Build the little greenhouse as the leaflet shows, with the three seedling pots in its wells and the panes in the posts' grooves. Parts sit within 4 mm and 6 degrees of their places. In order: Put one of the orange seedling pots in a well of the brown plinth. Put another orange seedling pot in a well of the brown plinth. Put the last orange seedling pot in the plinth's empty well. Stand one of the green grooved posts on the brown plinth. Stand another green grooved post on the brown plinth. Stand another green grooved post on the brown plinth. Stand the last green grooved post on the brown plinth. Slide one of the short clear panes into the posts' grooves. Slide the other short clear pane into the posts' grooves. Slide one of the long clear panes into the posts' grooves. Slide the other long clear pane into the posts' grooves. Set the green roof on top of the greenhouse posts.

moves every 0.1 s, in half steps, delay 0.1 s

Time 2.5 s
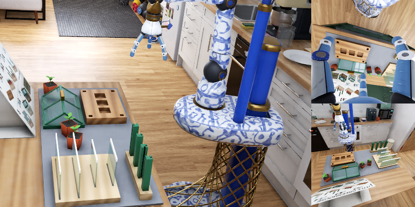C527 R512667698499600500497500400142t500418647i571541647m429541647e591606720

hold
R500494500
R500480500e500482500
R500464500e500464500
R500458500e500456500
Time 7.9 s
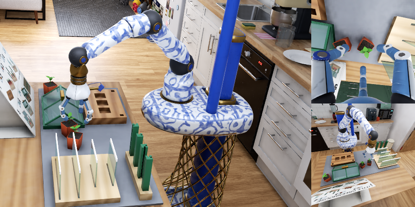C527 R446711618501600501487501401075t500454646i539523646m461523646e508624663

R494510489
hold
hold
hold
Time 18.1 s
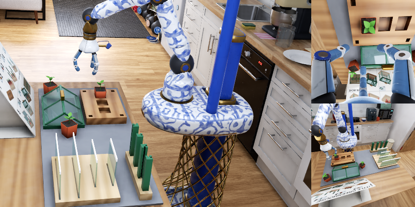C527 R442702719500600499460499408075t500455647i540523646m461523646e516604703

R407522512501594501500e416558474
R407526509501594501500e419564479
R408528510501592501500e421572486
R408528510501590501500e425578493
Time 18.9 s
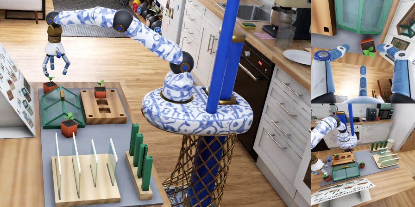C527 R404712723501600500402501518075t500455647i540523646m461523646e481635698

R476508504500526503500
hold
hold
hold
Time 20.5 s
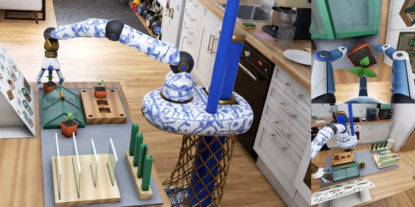C527 R400733724499599485406505533067t500459647i536521647m464521647e473649707

Rt500506500i495497500m504497500
Rt500506500i495497500m505497500
Rt500501500i495497500m501499500
Ri495497500
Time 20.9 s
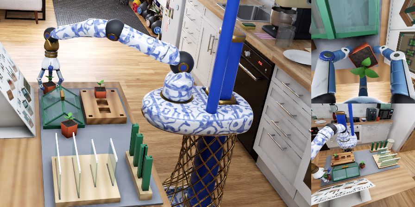C527 R400733724499599485406505533056t500464647i530517647m468519647e473649707

Ri495497499
Rt500506499i497498499m505497499
Rt500510497i493496497m510494497
Rt500513497i490494496m514492496
Rt500511497i489494496
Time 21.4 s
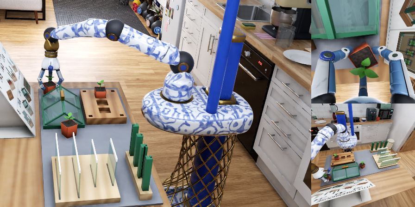C527 R400733724499599485406505533052t500466647i527516647m469519647e473649707

Rm513491496
hold
hold
R503476500
R504446499500498500500
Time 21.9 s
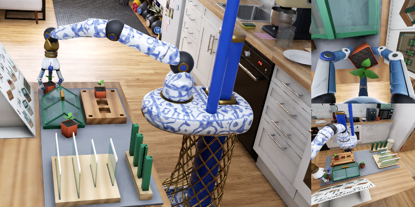C527 R400733724500599485406505533051t500466647i527516646m469519647e473649707

R516416493501492501500
R531398489501484501500e534436480
R558400479503472500500
R583422470503460500500
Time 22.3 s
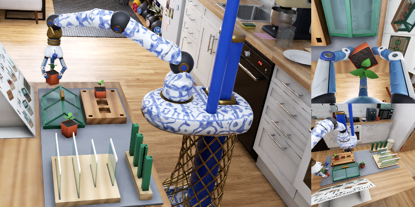C527 R407712722500599486402503522051t500466647i527516646m469519647e482634703

R602448463503450500500
R614470458501444499500
R619480454503442497500
R617482456501444496500
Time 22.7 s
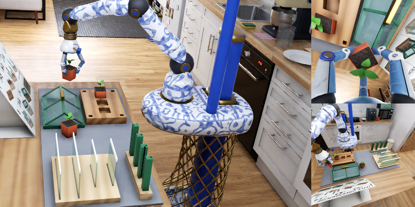C527 R427705714503599488401501488051t500466647i527516646m469519647e496619698

R619484457501442496500m512490495
R619488457500442497500
R614502458499444496500
R604522463499448496500
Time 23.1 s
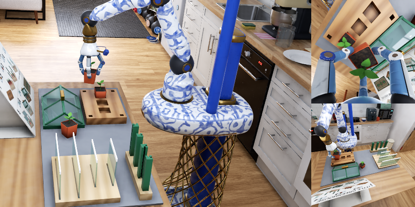C527 R452703705508599491414502448051t500466647i527516646m469519647e516605698

R572556473499464496500
R540584486500480494500
R516582493500492497500e459518476
R504560499
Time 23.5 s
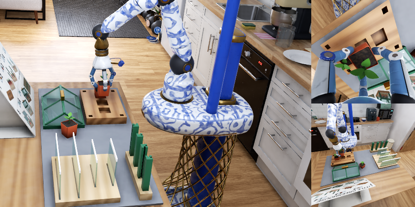C527 R466717700512599493429504430051t500466647i527516646m469519646e522602698

R504530501
R501510501500500500500i490495496m511490496
R500500500
hold
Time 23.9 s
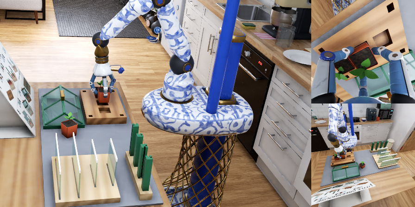C527 R466723700512599493429504430051t500466647i526516646m469518646e517605696

hold
R497504500501498501500
R494512497504498501500
R496522499
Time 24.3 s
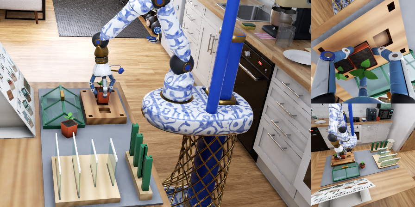C527 R466723700512599494429504429051t500466647i526516646m468518646e517605695

R497528500
R500530500i492495497m512491496
R500524500
R501514501
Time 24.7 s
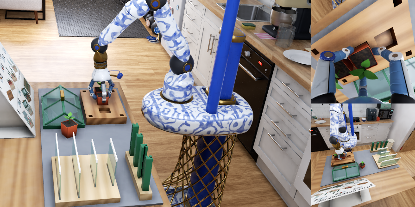C527 R465729700512599495429505429051t500466647i526516646m468518646e512607694

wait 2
Rt500508498i494496498m509494497
Rt500503499i498499499m503498499
Rt500499500i501500500m499500500
Rt500498500i501500500m499500500
Rt500498500i502501500m499500500
Rt500498500i502501500m498501500
Rt500494500i507504500m495502500
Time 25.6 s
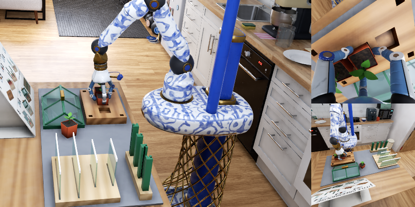C527 R465731700511599495429505429055t500464647i527517646m467520647e511608694

Rt500493500i508504501m493503500
Rt500495500i507503501m496502500
Rm499501500
R500496500i502501500m501500500
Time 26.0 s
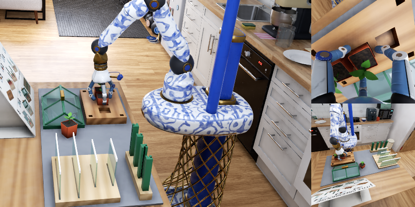C527 R465731700511599495429505429069t500458647i535521647m461522647e511608694

R500476500
R500452500
R500422500i501500500
R499404499500498500500
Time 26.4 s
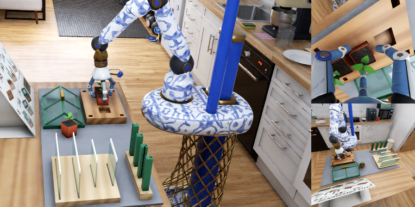C527 R465725700511599495429504429070t500457647i537521647m462522647e515606695

R500416500
R500440500
R499470499
R500490500
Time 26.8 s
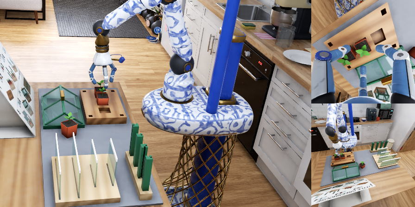C527 R465708700511599495430504429070t500457647i537521647m462522647e526601699

hold
hold
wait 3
R499502499
hold
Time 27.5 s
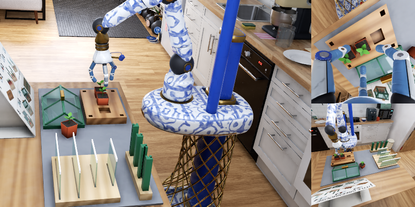C527 R465707700511599495430504429070t500457647i537521647m462522647e526601699

R500500500
hold
hold
B500504500
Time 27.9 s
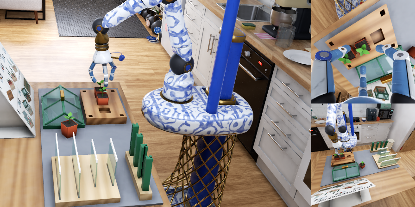C527 R465707700511599495430504429070t500457647i537521647m462522647e526601699

B500512500
B500521500
B500529500
B500535500
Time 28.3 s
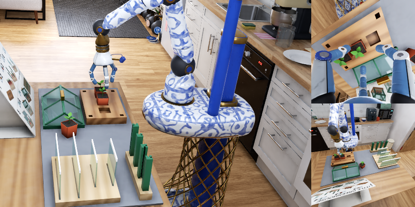C527 R467707693511599495430504429070t500457647i537521647m462522647e527601694

B500540501
B499544501
B499548500
B500549500
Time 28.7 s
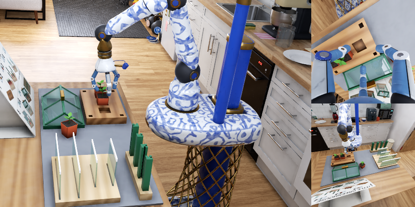C527 R471707676511599495430504429070t500457647i537521647m462522647e531601678

B500550500
B499547500
B499544501
B500538501
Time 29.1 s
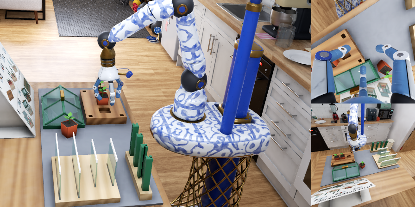C527 R476707655511599495430504429070t500457647i537521647m462522647e536601657

B500533500
B500525500
B500517500
B500509500
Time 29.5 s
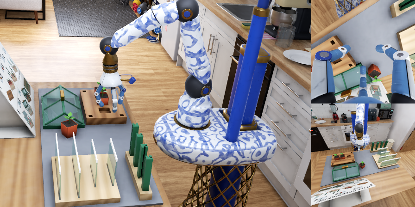C527 R479707643511599495430504429070t500457647i537521647m462522647e539601643

hold
hold
hold
hold
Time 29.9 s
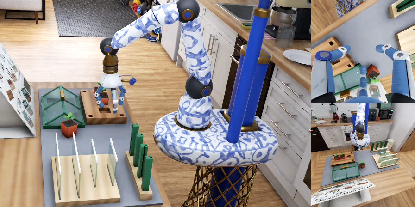C527 R479707642511599495430504429070t500457647i537521647m462522647e540601641

R483502497500494503500t500496500i503502500m498501500
R463506495500488503500
R436512488500482506500
R414516485500476508500
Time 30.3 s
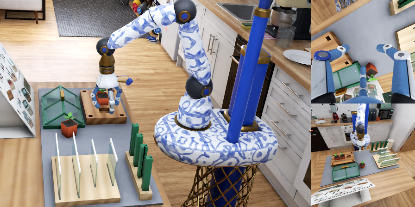C527 R474708641510599496435503424075t500454647i539523647m461523647e537602640

R402518485501470510500
R398518484501468510500
R400516482501470510500
R404516483501472510500
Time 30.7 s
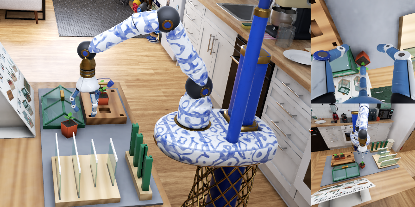C527 R449712637504600499455501411076t500454647i540523647m460523647e519612634

R428514488500478508500
R452508492500484508500
R477502497
R493500499500498503500
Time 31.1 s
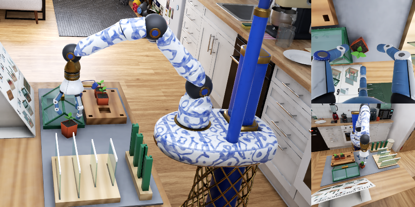C527 R438714635501600500466500406076t500454647i540523647m460523647e512618634

hold
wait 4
R501498501
hold
hold
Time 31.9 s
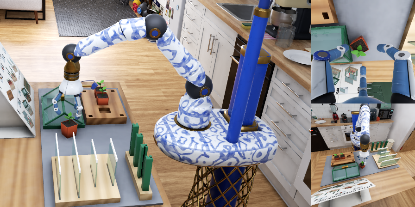C527 R438714635500600500466500406076t500454647i540523647m460523647e512618634

hold
R500524500
R500550500500498500500
R500568500e479524487
